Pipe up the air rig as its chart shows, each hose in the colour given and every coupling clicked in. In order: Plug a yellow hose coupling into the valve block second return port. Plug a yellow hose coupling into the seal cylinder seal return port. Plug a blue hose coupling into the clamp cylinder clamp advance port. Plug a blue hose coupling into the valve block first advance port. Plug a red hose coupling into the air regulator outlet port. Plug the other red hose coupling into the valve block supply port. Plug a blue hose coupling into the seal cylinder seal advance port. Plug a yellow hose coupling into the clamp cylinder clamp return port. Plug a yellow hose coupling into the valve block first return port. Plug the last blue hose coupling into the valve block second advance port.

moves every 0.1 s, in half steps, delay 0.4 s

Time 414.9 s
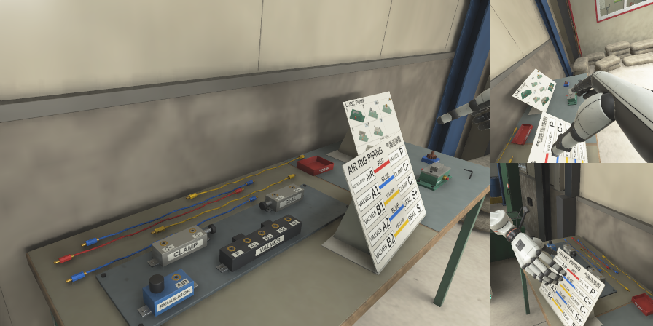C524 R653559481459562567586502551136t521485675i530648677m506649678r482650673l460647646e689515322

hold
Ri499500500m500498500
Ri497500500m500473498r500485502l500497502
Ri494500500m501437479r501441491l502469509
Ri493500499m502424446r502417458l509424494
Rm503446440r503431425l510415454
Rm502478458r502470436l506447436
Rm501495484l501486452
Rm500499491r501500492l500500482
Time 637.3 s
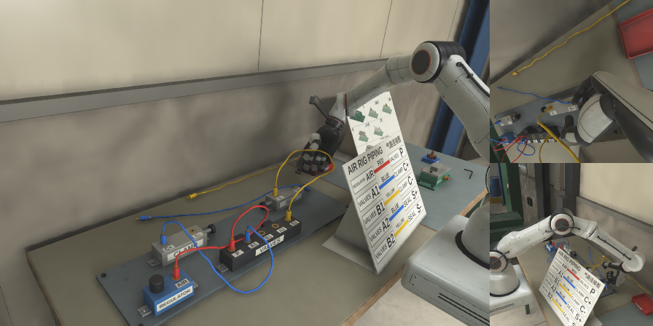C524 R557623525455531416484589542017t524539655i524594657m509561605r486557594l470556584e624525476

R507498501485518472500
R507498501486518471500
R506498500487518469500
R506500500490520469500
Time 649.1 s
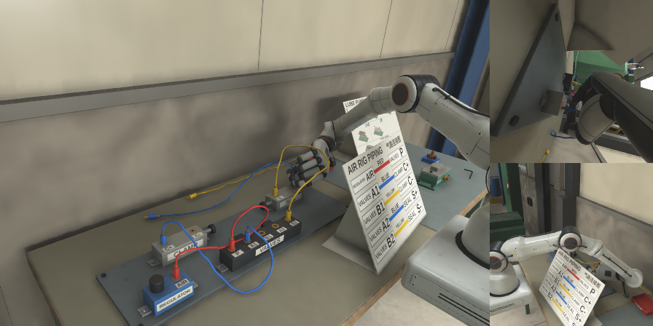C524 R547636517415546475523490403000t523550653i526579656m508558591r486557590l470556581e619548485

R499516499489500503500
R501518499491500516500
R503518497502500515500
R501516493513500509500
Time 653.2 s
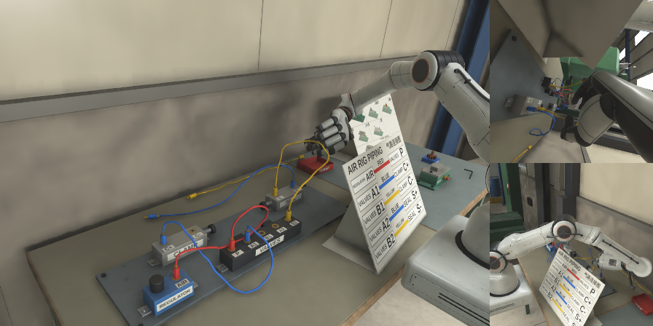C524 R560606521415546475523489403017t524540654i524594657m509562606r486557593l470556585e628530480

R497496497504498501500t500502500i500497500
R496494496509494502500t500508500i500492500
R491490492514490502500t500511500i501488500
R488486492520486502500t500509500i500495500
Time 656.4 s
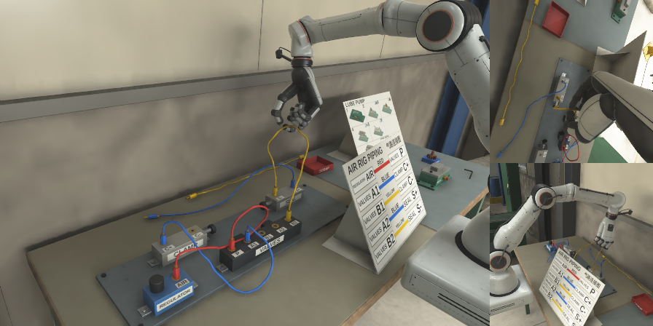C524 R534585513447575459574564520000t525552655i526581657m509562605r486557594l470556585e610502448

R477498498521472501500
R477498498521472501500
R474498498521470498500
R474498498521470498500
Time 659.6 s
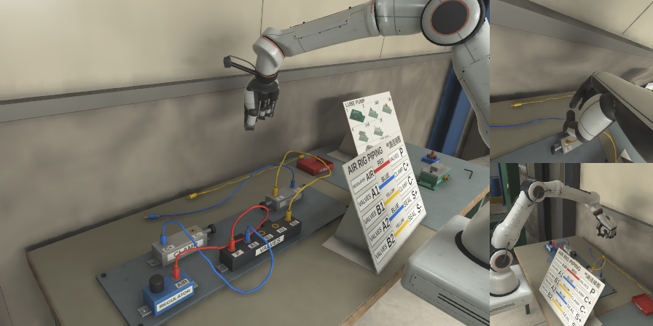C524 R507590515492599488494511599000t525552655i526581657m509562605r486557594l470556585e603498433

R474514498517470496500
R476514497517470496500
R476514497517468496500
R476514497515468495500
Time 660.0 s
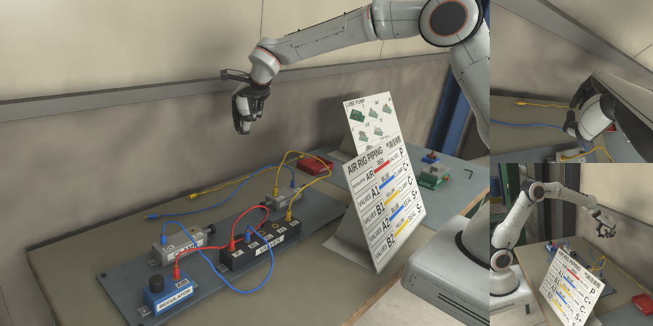C524 R501593515498600499470500595000t525552655i526581657m509562605r486557594l470556585e601499432

R476516497515468495500
R476516497517468496500
R476518497515468495500
R476518497515468495500
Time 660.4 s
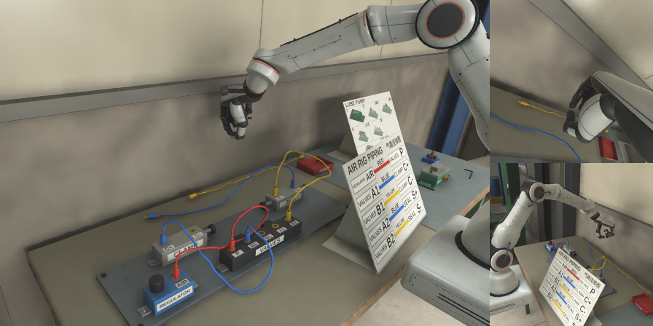C524 R495596515500599512448490585000t525552655i526581657m509562605r486557594l470556585e600500432

R477518495514468497500
R480516495515468498500
R479518497517468496500
R479520497515468495500
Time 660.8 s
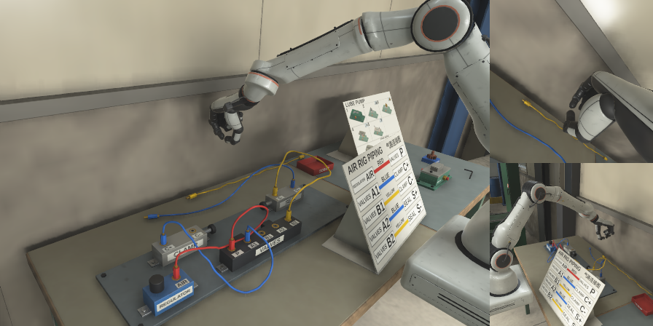C524 R488601515501597525427484566000t525552655i526581657m509562605r486557594l470556585e597502433

R479518497514468497500
R480516498514468497500
R481520497514468497500
R481520497514468497500
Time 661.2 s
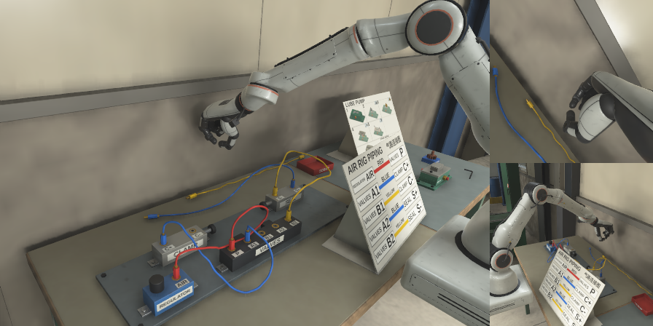C524 R483604515498594535414481547000t525552655i526581657m509562605r486557594l470556585e596503433

R483518498514468497500
R482520499515468495500
R482520499514468497500
R483524498514468497500
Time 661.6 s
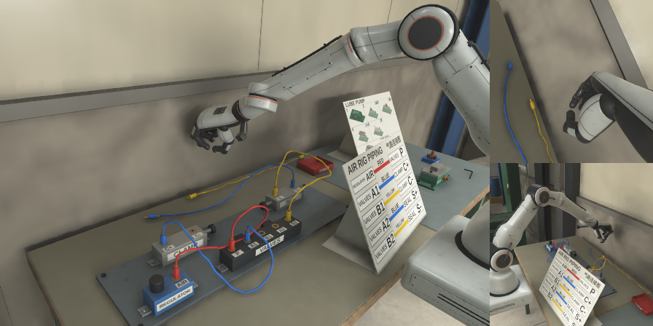C524 R478609514493589545405481523000t525552655i526581657m509562605r486557594l470556585e594506436

R486524498515468498500
R484524496515468498500
R484526499515466498500
R487530499514466497500
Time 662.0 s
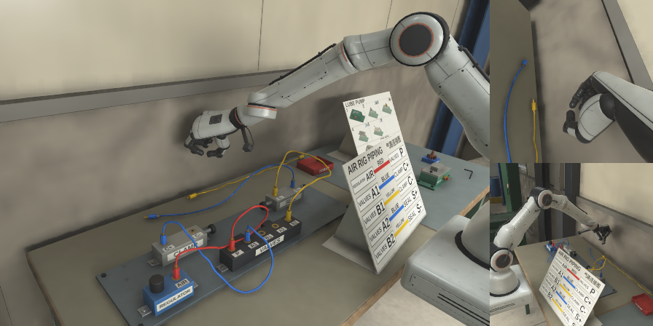C524 R472614514484583553401484494000t525552655i526581657m509562605r486557594l470556585e591511439

R487530502514468497500
R483530504515468498500
R482536508514468499500
R482540513514468499500
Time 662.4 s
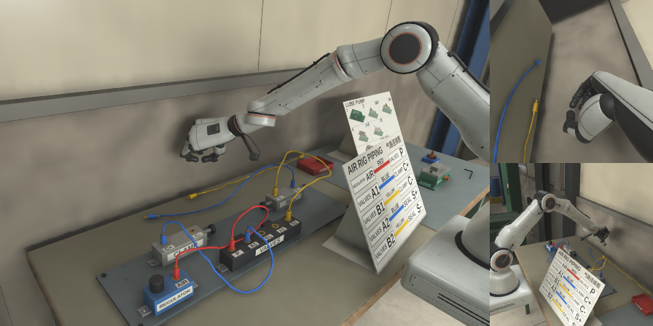C524 R468619514474578557405489471000t525552655i526581657m509562605r486557594l470556585e589515442

R482548519516470501500
R484556520513472501500
R491554516504480501500
R499544510499490501500
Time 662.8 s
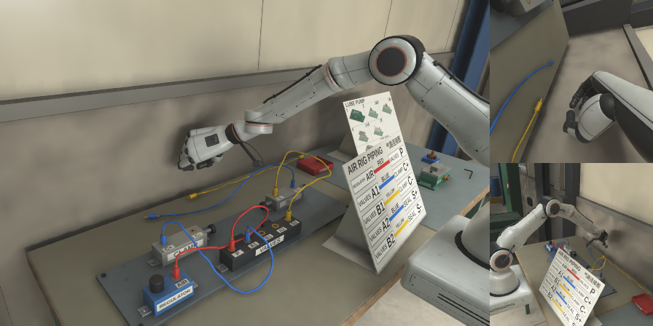C524 R463626514462572558414496448000t525552655i526581657m509562605r486557594l470556585e586522447

R503524503496498502500
R501506499
hold
hold
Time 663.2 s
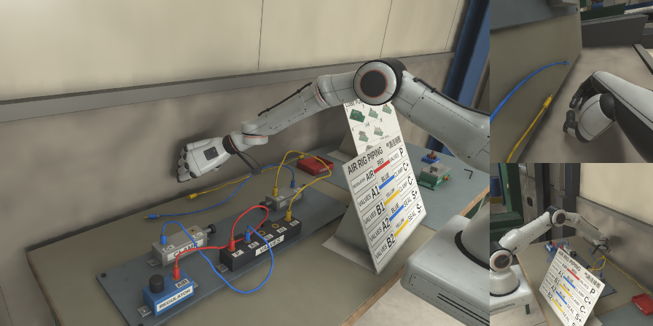C524 R459637518451567555426502432000t525552655i526581657m509562605r486557594l470556585e582535454

R499520504
R492540509
R493548507
R497534503
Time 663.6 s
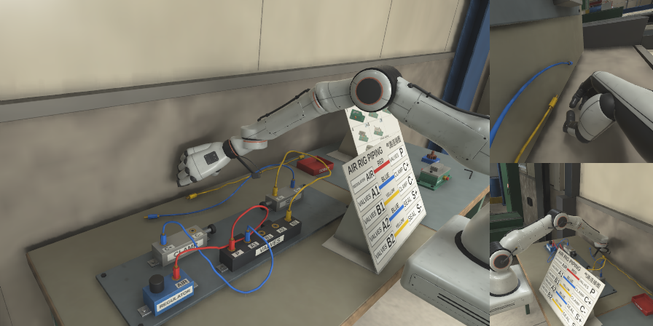C524 R459641518450568554427500432000t525552655i526581657m509562605r486557594l470556585e582539455

R504526498
R508522494
R518514484
R526502475
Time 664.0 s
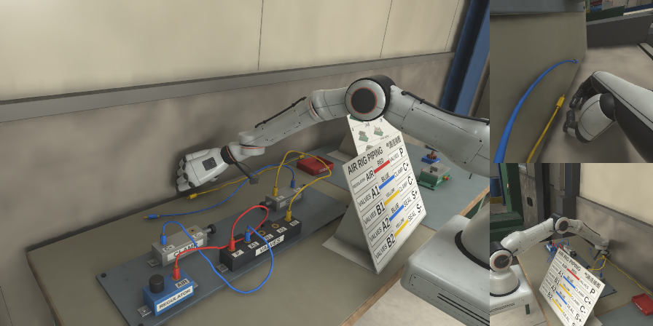C524 R457649520451569553427500432000t525552655i526581657m509562605r486557594l470556585e580547457

R530500470
R530500470
R528500469i499501500
R530500468
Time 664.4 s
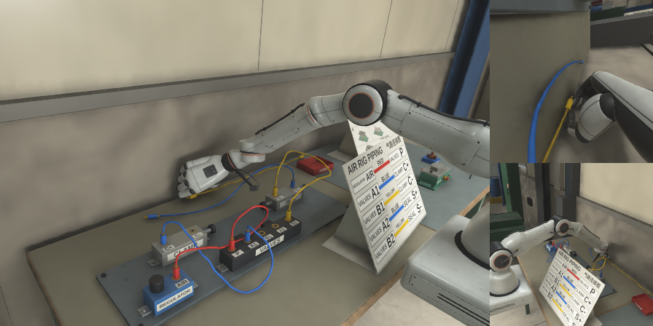C524 R459653518450568554427500432000t524552655i526581656m509562605r486557594l470556585e580545456

R530500470
R527500476t500499500
R518500484
hold
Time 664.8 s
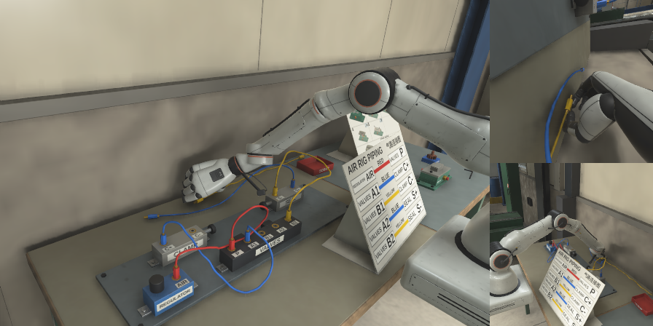C524 R465653512450568554427500432000t524552655i526581657m509562605r486557594l470556585e581539455

hold
Ri500500501
R503494500t500497500i499503501
R501468501497502497500t500491500i498510500
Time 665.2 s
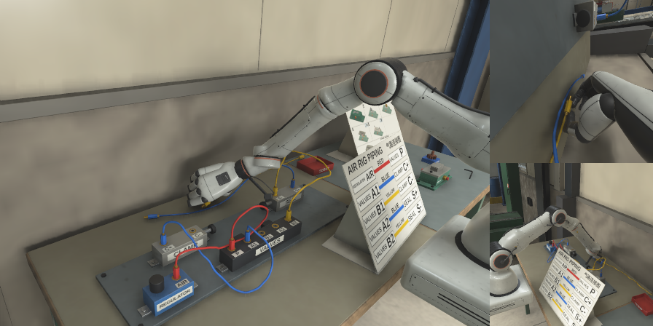C524 R469653507450568554427500432000t524551655i526582656m509562605r486557594l470556585e583534453

R500436503493504496500t500489501i498513500
R500404506487512499500t500492500i499508499
R503394506483520501500
R503388506478524504500
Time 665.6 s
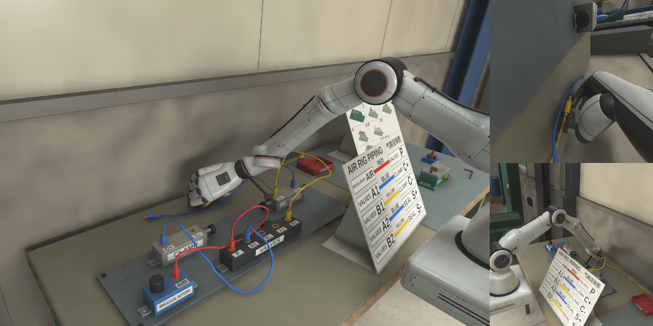C524 R469653507450568553427500432000t524551655i526582657m509562605r486557594l470556585e583534453

R507394504475526504500
R512408505473528505500
R513422504473528505500
R513436504473526505500
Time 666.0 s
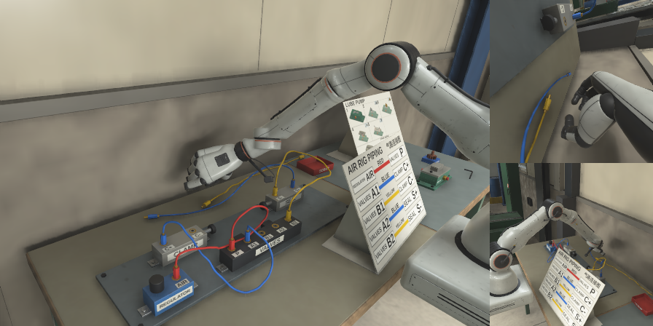C524 R470636508455573551421495438016t524540655i524594656m509562605r486557594l470556585e587523449

R514444502473526505500
R516458504473526505500
R514466505473526505500
R516474504471524505500
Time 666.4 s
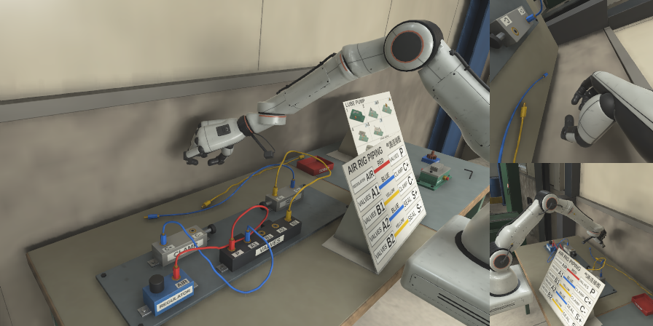C524 R472617508462581544411481458017t524540655i524594656m509562605r486557594l470556585e593512445

R516478504471524505500
R516484506472524504500
R516488506472526504500
R516492506472526507500
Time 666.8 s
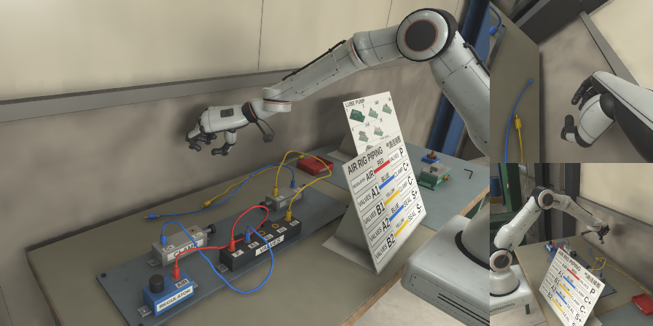C524 R475607508466588534406471481017t524540655i524594656m509562605r486557594l470556585e598507442

R514496508472524507500
R514502508472524504500
R514506508472524504500
R514510508471524505500
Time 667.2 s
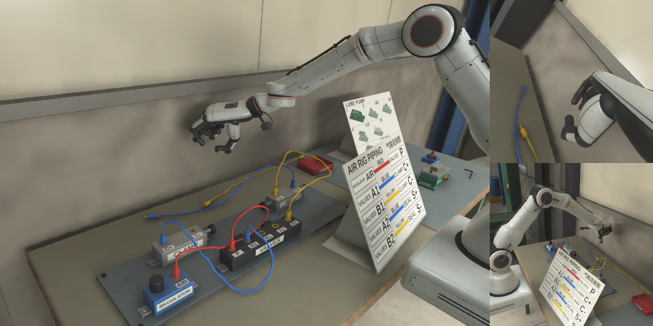C524 R478604509468593518406466509017t524540655i524594656m509562605r486557594l470556585e600505442

R514514508471524505500
R513522509472522504500
R513530509470524503500
R513540509472524501500
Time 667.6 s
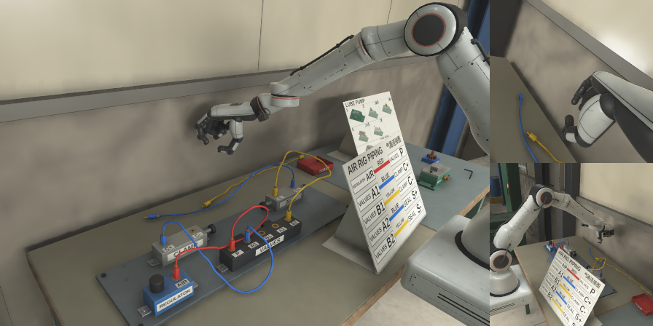C524 R480605510466594505411466530017t524540655i524594656m509562605r486557594l470556585e601505443

R514552508472524501500
R514564505470522500500
R516578506472522498500
R514590505473522497500
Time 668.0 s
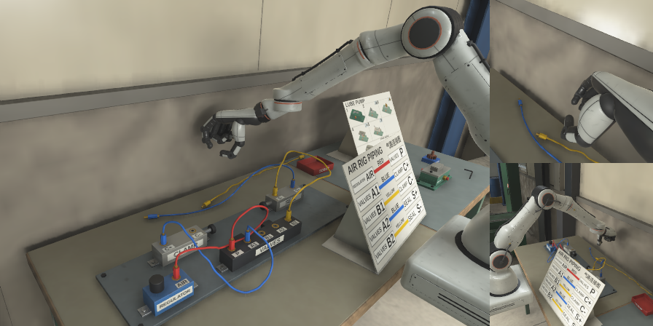C524 R482610511463592490419473553017t524540655i524594656m509562605r486557594l470556585e601507445

R514596502476520497500
R509584502483512498500
R503558503491504498500
R501528501
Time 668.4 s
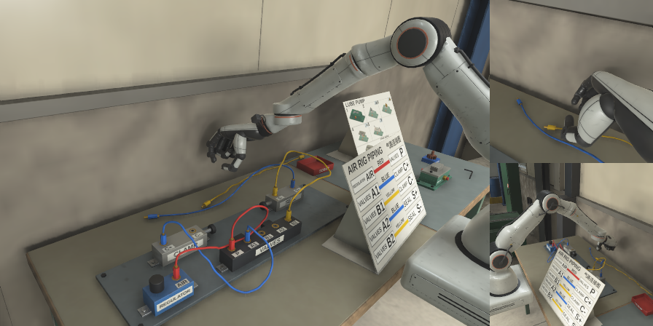C524 R485624512460589476430488570017t524540655i524594656m509562605r486557594l470556585e598513450

hold
hold
R501496499
hold
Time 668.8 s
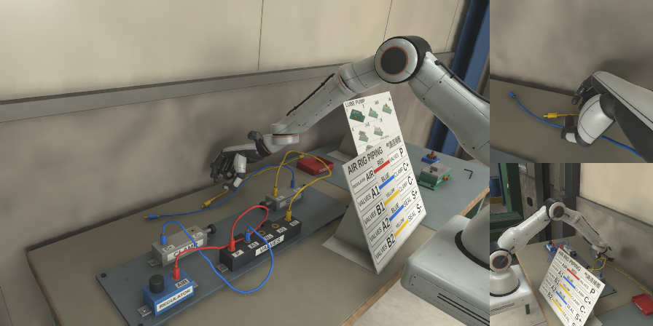C524 R486642512460585467437500577017t524540655i524594656m509562605r486557594l470556585e593522456

hold
R501496499
hold
hold
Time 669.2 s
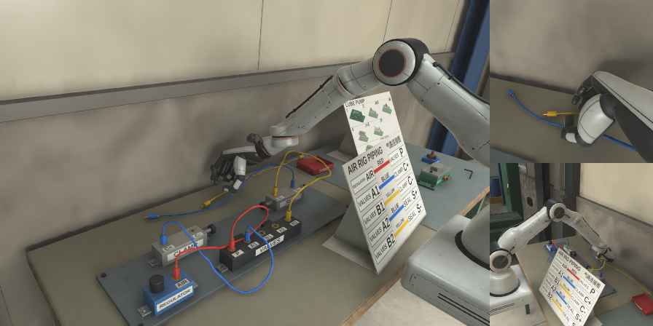C524 R486643512460586467437500577017t524540655i524594656m509562605r486557594l470556585e593523456

R501498499
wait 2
R491504492500490500500
R480512484500480500500
R471522476500472500500
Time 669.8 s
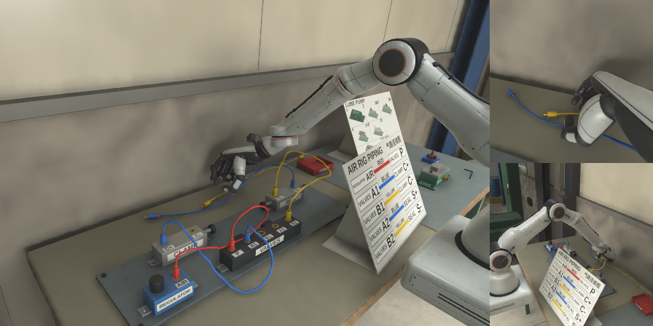C524 R486643512460586467437500577017t524540655i524594656m509562605r486557594l470556585e593523456

R466524469500466500500
R469526472499470501500
R476526478499476501500
R487524488499484501500
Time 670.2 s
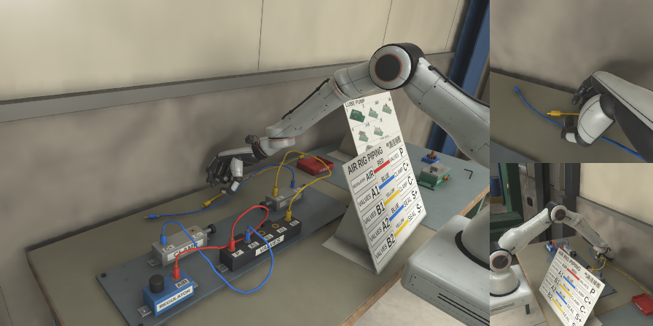C524 R483645510464586464429500571017t524540655i524594656m509562605r486557594l470556585e591526457

R493520493500492503500
R498520496
R500520497500500500500
R501514499500500500500
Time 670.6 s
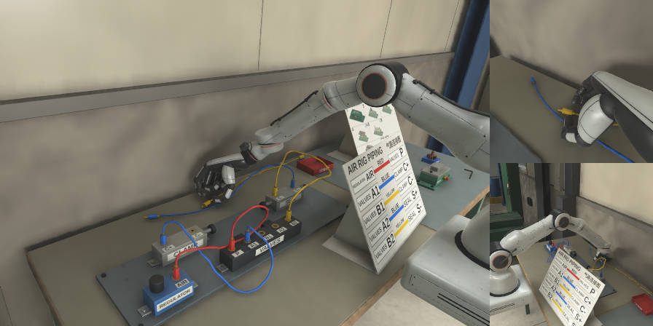C524 R477651504473586457416501554017t524540655i524594656m509562605r486557594l470556585e587537460

hold
hold
hold
Rt498502501i500496500
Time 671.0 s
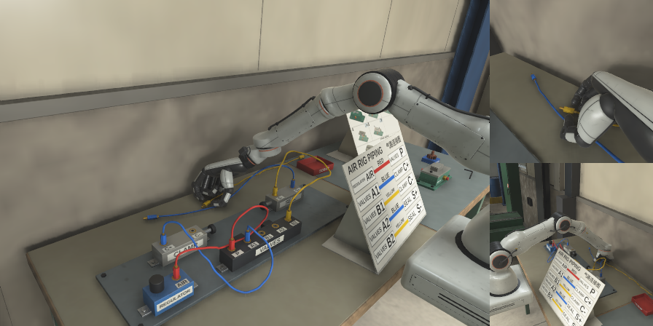C524 R476654503474586456415501552017t525539654i524594656m509562605r486557594l470556585e586541461

hold
Rt498501501i500496500
Rt498500501i500495500
hold
